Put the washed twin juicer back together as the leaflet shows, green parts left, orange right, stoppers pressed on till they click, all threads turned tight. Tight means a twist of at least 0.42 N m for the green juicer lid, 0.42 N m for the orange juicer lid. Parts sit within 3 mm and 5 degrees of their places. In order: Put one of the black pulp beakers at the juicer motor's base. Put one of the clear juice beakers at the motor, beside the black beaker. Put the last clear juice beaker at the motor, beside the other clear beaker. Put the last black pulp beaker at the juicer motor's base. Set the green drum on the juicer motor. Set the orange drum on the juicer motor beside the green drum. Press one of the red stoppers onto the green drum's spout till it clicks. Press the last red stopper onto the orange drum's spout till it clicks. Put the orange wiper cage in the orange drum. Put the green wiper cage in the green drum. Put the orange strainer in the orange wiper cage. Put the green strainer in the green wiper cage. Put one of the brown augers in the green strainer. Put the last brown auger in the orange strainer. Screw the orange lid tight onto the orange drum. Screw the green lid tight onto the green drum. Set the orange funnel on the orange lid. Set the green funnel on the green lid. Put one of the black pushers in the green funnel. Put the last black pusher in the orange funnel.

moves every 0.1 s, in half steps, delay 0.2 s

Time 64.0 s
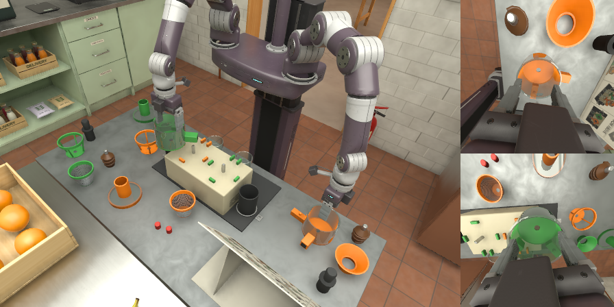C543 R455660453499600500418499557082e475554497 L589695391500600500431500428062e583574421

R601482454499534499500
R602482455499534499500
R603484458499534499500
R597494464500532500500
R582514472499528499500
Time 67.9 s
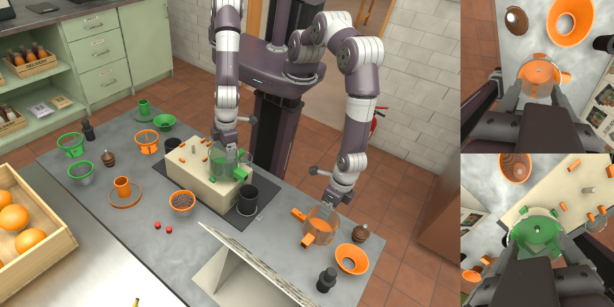C543 R502672430500600500461500592082e501569483 L589695391500600500431500428062e583574421

R500510503
R499510501
R499508501
R500506503
R500498503
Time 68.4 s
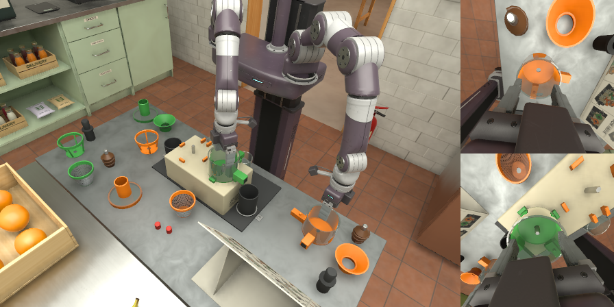C543 R502675430500600500461500592082e501572482 L589695391500600500431500428062e583574421

hold
hold
hold
hold
hold
hold
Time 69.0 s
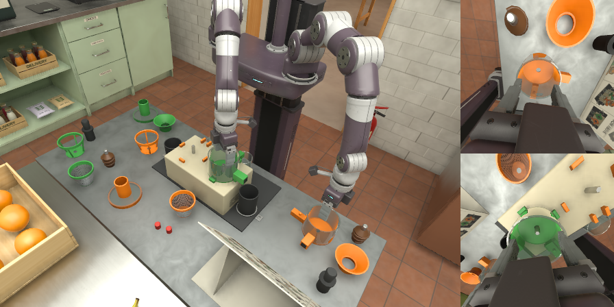C543 R502675430500600500461500592082e501572482 L589695391500600500431500428062e583574421

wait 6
R499496501500500500484
R499494501
hold
hold
hold
hold
hold
L497510503
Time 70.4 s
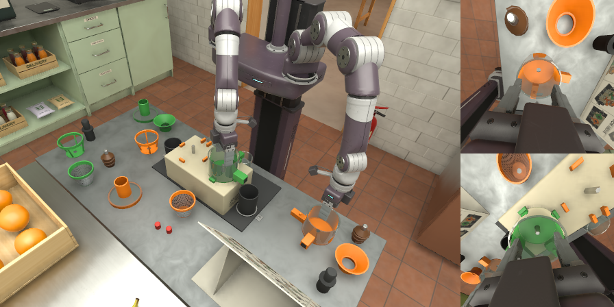C543 R502674430500600500461500592066e501571482 L589695391500600500431500428062e583574421

L496524502
L493538502
L493548502
L494542503
L497526503
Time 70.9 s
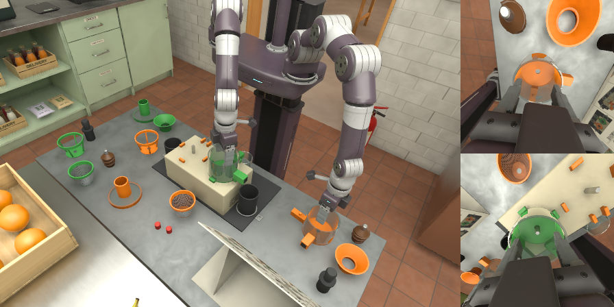C543 R502674430500600500461500592066e501571482 L588702391500600501431500428062e583579419

L500512503
L500504503500500500528
L500502503
L500502503
hold
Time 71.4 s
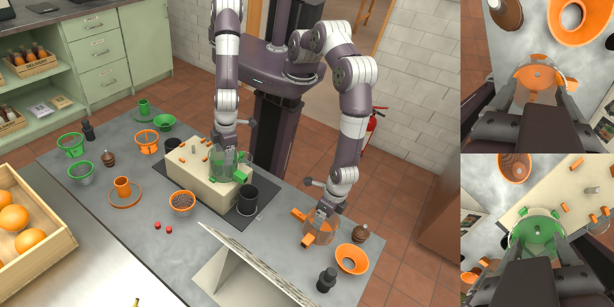C543 R502674430500600500461500592066e501571482 L588707391500600501431500428082e583585418

hold
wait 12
R500484503 L496488504
R499470504499500499486 L493470507497502500500
R488462513499496499500 L481440512497508500500
R470466527500492500500 L466416523500512500500
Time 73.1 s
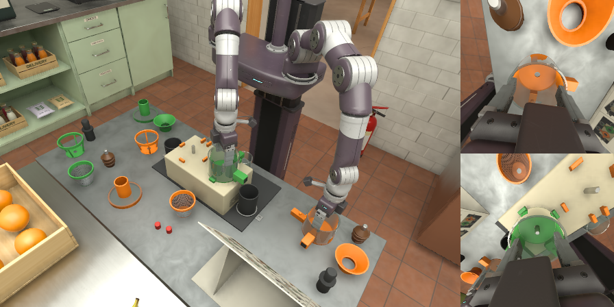C543 R502673430500600500461500592066e501571482 L588707391500600501431500428082e583585418

R446478545500488500500 L453404528500516500500
R425492559500484500500 L446402533500520500500
R416502567500480500500 L441404536500522500500
R413504567500478500500 L438408536501524501500
R411502568501478501500 L435412539501524501500
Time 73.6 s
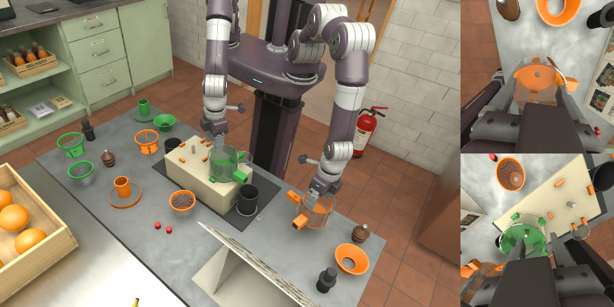C543 R491667438500600499454501589052e495561488 L578687396500600499423500437082e575565425

R413502570501478501500 L431414540501526501500
R412504571501478501500 L427418545500528500500
R410504570501478501500 L423424546500528500500
R410502570500478500500 L419434548501530501500
R410502570500478500500 L413442548501532501500
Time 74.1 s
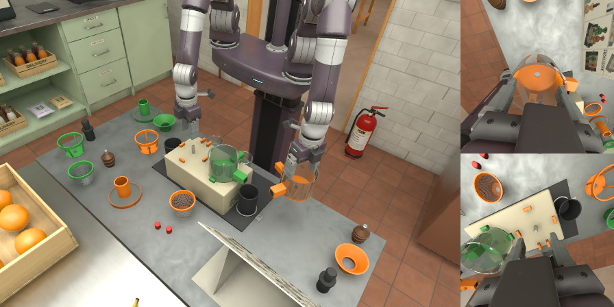C543 R468668456501600499436501577052e480555496 L561664406500600499410500457082e564544440

R410504570501480501500 L408454552501534501500
R410504570500480503500 L404466556501536501500
R411504568500478503500 L401480559501538501500
R410504570501478501500 L398490559499538501500
R410504570501478501500 L398498559501538501500
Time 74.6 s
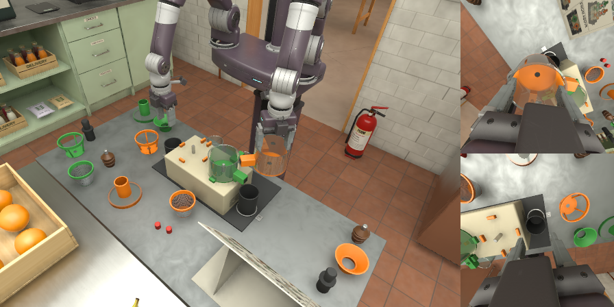C543 R444669474501600499423501563052e465554505 L538651419500600500401500485082e553535454

R413508567501478501500 L398498559501538501500
R427522558501482501500 L400498558501538501500
R443534545500486503500 L401498559500536503500
R462534530500490503500 L400498558500538503500
R478526518 L401496556501538501500
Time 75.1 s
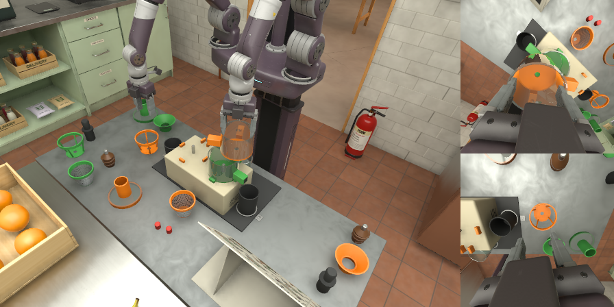C543 R421672491501600500412501547052e451557515 L511650434501600499402501520082e539535462

R490514508 L401498556503538503500
R497506503 L404498556502536504500
L416504551500532503500
L431514540500526503500
L456538525501516501500
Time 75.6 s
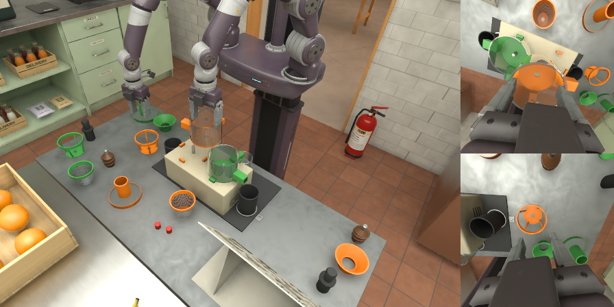C543 R415678496500600500410500543052e446562517 L484651449501600500414501552082e525540469

L479558511501508501500
L494554503
L501536501
L501518501
L501506501
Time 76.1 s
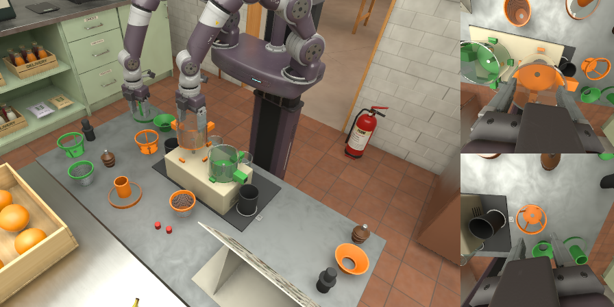C543 R415679496500600500410500543052e446563517 L474662455501600500422501562082e514549470

hold
L503498500
hold
hold
hold
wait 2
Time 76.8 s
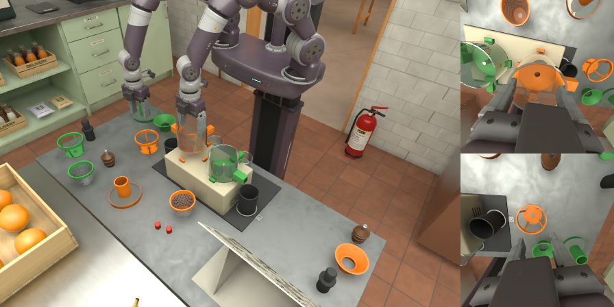C543 R415679496500600500410500543052e446563517 L474665455500600500422500563082e513551470

R504498498
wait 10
L504500501
L506504503
L506506503500502500500
L504508501
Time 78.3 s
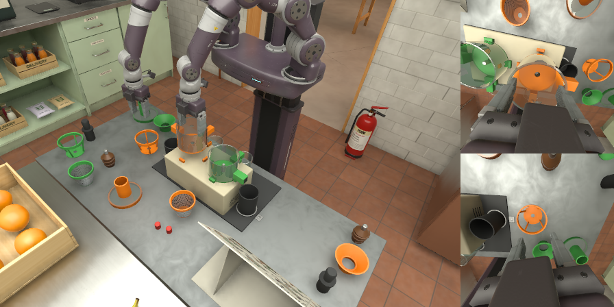C543 R415679495500600500410500543052e446563516 L474665455500600500422500562082e513551470

L503508500
L503508500
L503508500
L503508500
L503508503
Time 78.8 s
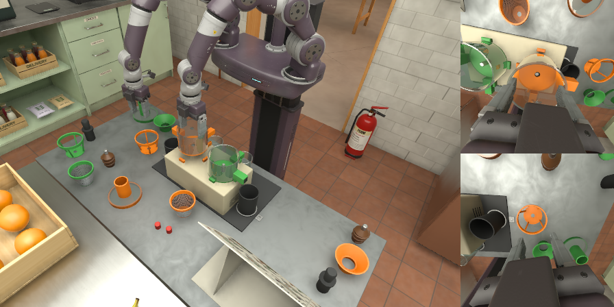C543 R415679495500600500410500543052e446563516 L474668455500600500422500563082e512553469

L503508503
L503508500
L503508500
L501510501
L501510501
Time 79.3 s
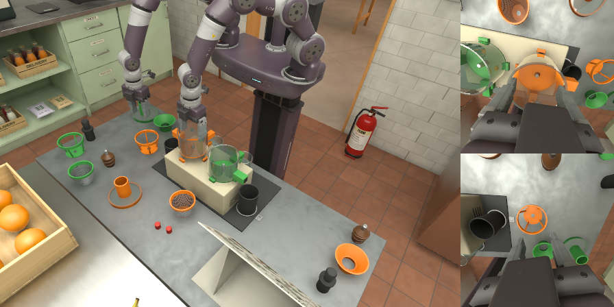C543 R415679495500600500410500543052e446563516 L474671455500600499422501563082e511555469

L504508501
L504508501
L503508500
L501508501
L501508501
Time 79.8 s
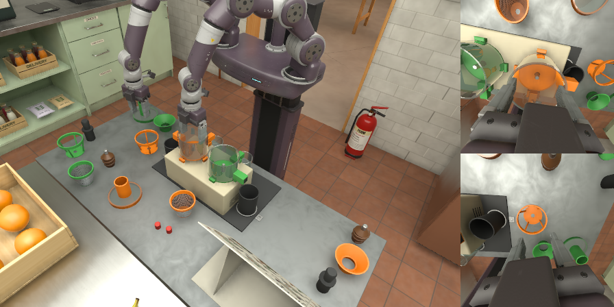C543 R415679495500600500410500543052e446563516 L474674455500600500422501563082e509558469

L501508501
L501504501
hold
hold
hold
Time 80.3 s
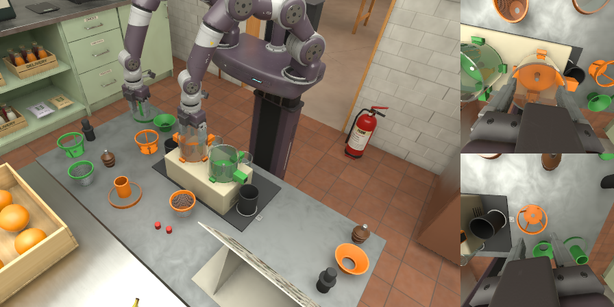C543 R415679495500600500410500543052e446563516 L474676455501600500422500563082e508559468

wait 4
L503504503
hold
L503504503499500501490
L503502503499500501490
L501500501499500501491
hold
L503496500
R503496500500498500500
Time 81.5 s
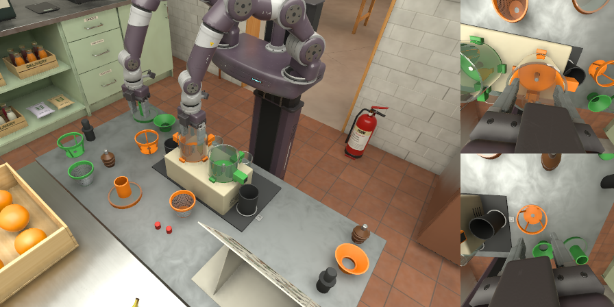C543 R415679495500600500410500543052e446563516 L474677455500600500422500563065e508560468

hold
hold
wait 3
L504498498
hold
L506500500
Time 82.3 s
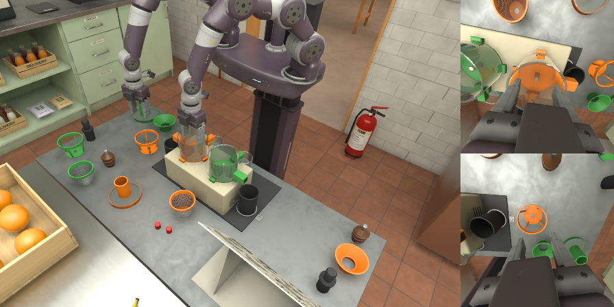C543 R415678495500600500409500542052e446562516 L474676455500600500422500563066e509559468

hold
L503498500
hold
L501488501
L503474500
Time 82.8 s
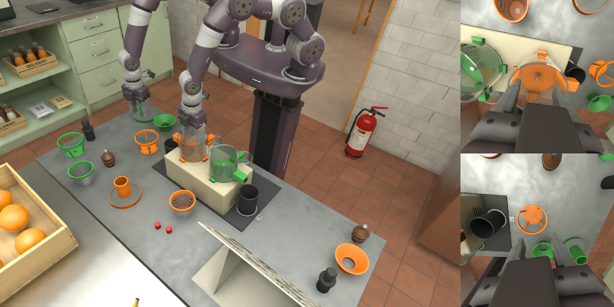C543 R415678495500600500409500542052e446562516 L474676455500600500422500563066e509559468

L508460494500502500500
L513452482500504500476
L526460456500512500500
L542472427500520500500
L551478411500526500500
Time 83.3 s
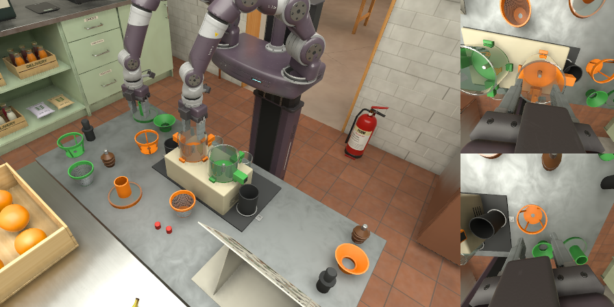C543 R415678496500600500409500542052e446562516 L476668452499600500424500565044e512554468

L556480402499528499500
L559480399499528499500
L557478401499528499500
L557478401499528499500
L556478399499528499500
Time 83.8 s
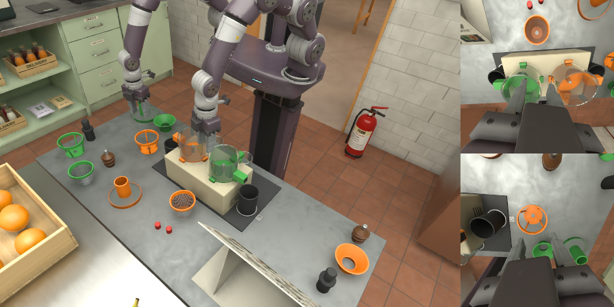C543 R415678495500600500409500542052e446563516 L489662427499600500442499582042e522550456

L557478398499528499500
L557480401499528499500
L557480401497528497500
L557480401497528497500
L552480407499526499500
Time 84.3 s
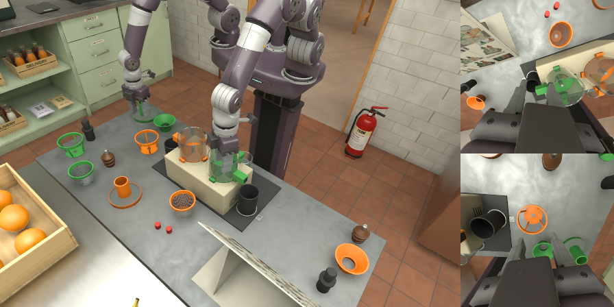C543 R415678495500600500409500542052e446562516 L504657401499600501465499594042e533551443

L547482415497524500500
L538486434497518500500
L526490456499512499500
L516494477499508499500
L507496493
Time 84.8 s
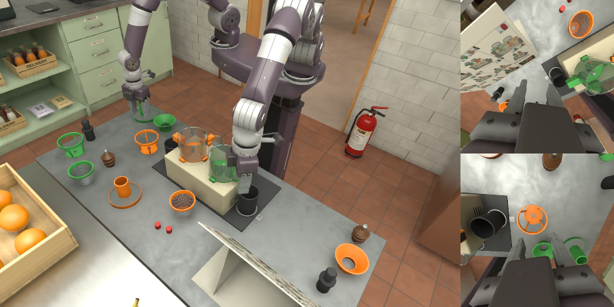C543 R415678495500600500409500542052e446562516 L515652379499600501486499599042e540556432

L501496499
hold
hold
L501500501
hold
hold
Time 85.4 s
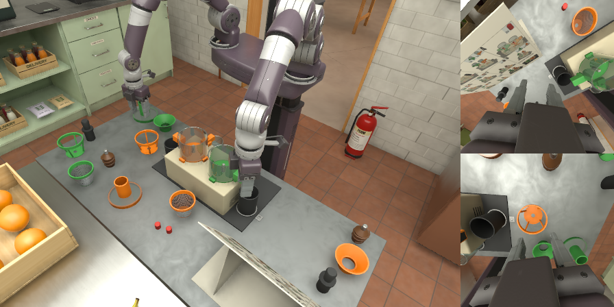C543 R415678495500600500409500542052e446562516 L516652377500600500488500599042e541557430

L500498503
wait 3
B502496500
B508487500
B516476500
L490498505 B523466500
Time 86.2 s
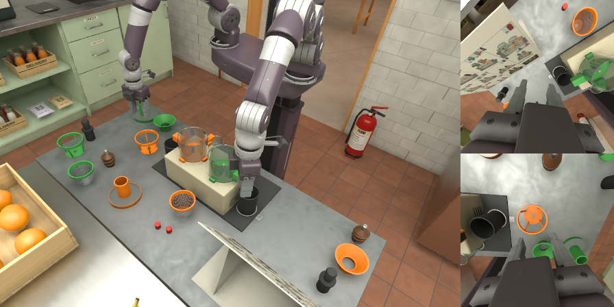C543 R415678495500600500409500542052e445562517 L516652377500600500488500599042e541557431

B528458500
B531451500
B533447500
B534447500
B533449500
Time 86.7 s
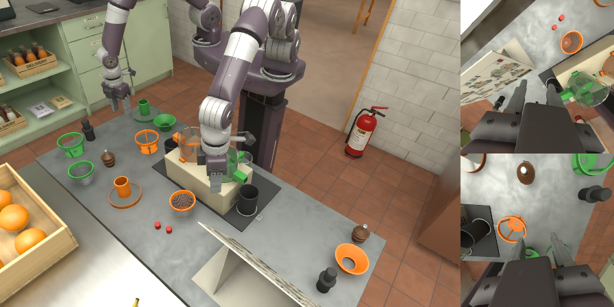C543 R392679499500600500409500542052e423563520 L493652381500600500488500599042e518557434

B530454500
B526461500
B520469499
B513480500
hold
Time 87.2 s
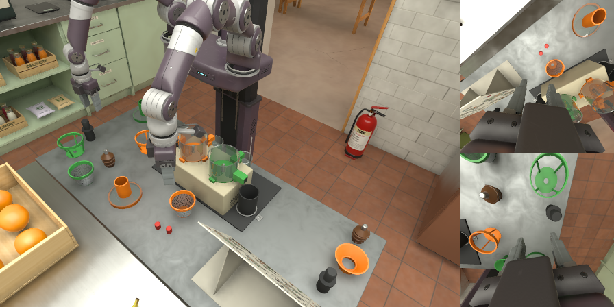C543 R362679504501600500409500542052e393562525 L462652386500600500488500599042e488557439

hold
hold
hold
hold
hold
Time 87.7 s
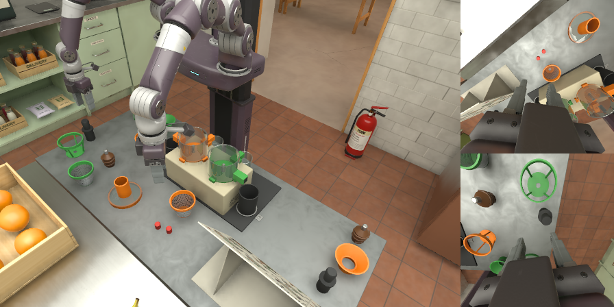C543 R357678505500600500409500542052e387562526 L458652387499600500488500599042e483557440

hold
hold
hold
hold
hold
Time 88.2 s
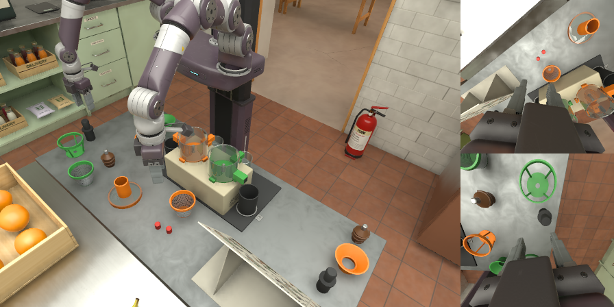C543 R356678505500600500409500542052e387562526 L457652387500600500488500599042e482557440

R499510501e499512499 L499508501e499514499
R500524503e499528499 L500524503e499528499
R501534501e500538500 L503536503e499540499
R501534501e500540500 L501534501e499540499
R501524501e500530500 L501524501e499530499
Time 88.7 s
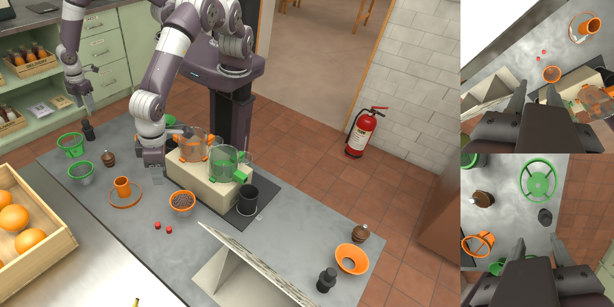C543 R356681505500600500409500542052e387565526 L457655387500600500488500599042e482560440

R501510501
hold
hold
hold
hold
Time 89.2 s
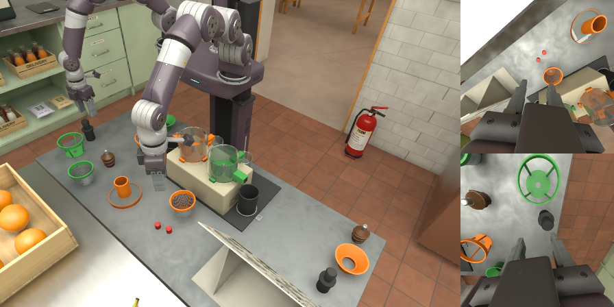C543 R356686505500600500409500542052e387571526 L457660387500600500488500599042e482565440

L501512501
L501530501
L503558503
L503582503
L503598503
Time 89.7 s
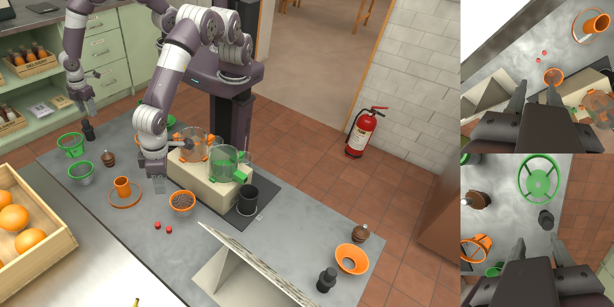C543 R357687505500600500409500542052e387571526 L457665387500600500488500599042e482567439

L503604503
L504610504
L504608504
L503596503
L503582503
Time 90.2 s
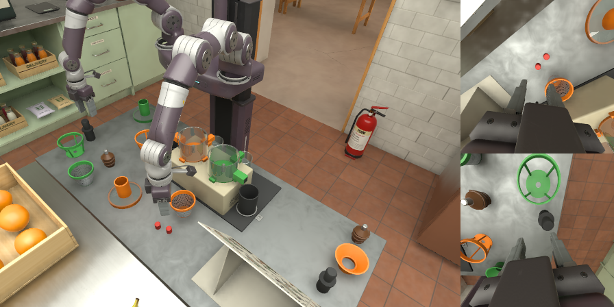C543 R356687505500600500409500542052e387571526 L458693387500600501488499599042e479584433

L502560504
L500536503
L500516500
L501508501
hold
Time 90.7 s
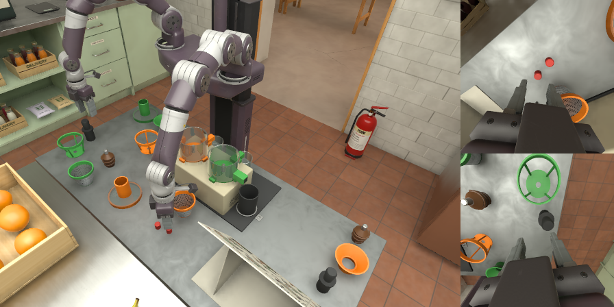C543 R357687505500600500409500542052e387571526 L458710387500600500488500599042e478600430

hold
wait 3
L500496503
hold
hold
hold
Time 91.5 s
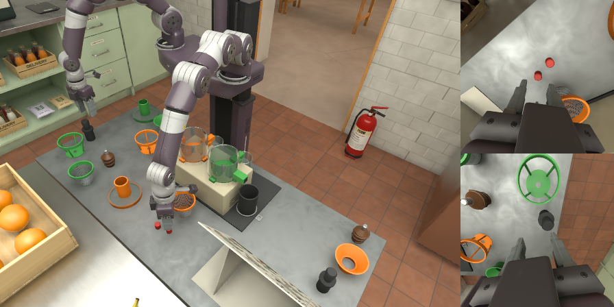C543 R357687505500600500409500542052e387571526 L458710387500600500488500599042e478601430

L499498501500496500500
L497498503500490500500
L496504504500486500500
L496514504500484500500
L497536503500488500500
L499554501
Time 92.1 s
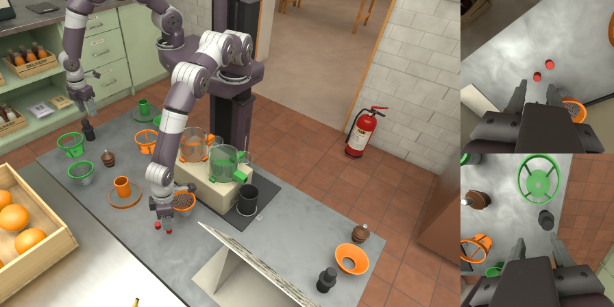C543 R357687505500600500409500542052e387571526 L458711388500600500481500598042e477601430

L501550501
L501536501
L501518501
L501506501
hold
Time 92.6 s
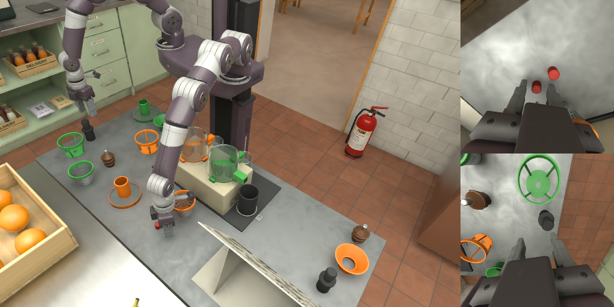C543 R356687505500600500409500542052e387571526 L457722388500600501477499597042e477613430

hold
L500498503500500500460
L500498503500500500460
L501498501500500500475
hold
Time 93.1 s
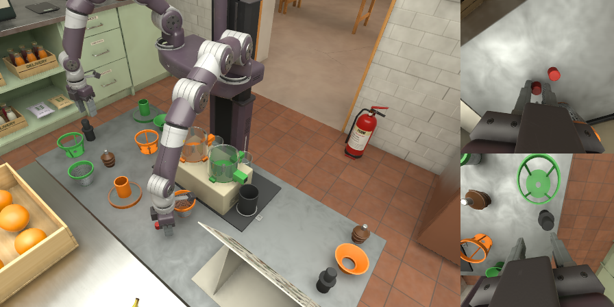C543 R357687505500600500409500542052e387571526 L457723388500600500477500597018e477614430

hold
hold
L500484503
L500466503
L500438503
L503414503
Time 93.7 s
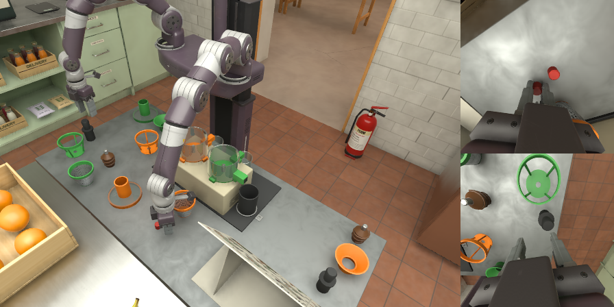C543 R357687505500600500409500542052e387571526 L457721388500600500477500597019e477613430

L506398505
L511392512500498500500
L521394522501494499500
L531396531501490499500
L542404543503488500500
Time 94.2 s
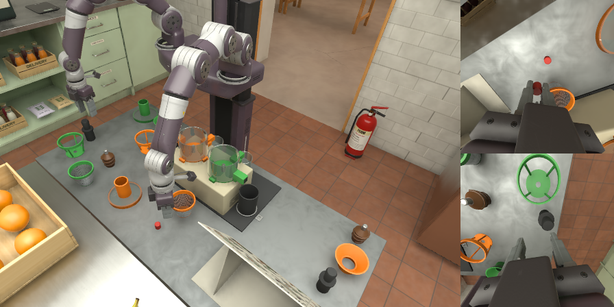C543 R357687505500600500409500542052e387571526 L459697389500600499476501597019e478591432

L549412550503486500500
L555420555503484500500
L563428562501482499500
L567442569501480499500
L573454571503476500500
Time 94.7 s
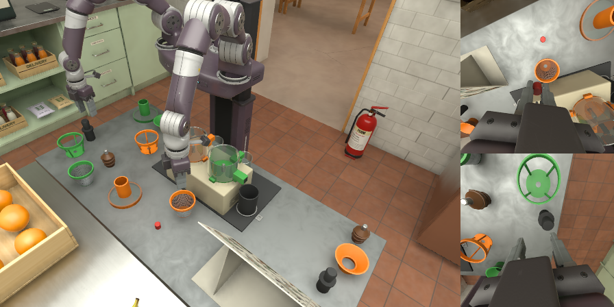C543 R357687505500600500409500542052e387571526 L471674401499600499464501593019e486564442

L578472575504476498500
L579488579503476497500
L581496581501476499500
L581498581501476499500
L581500581501476499500
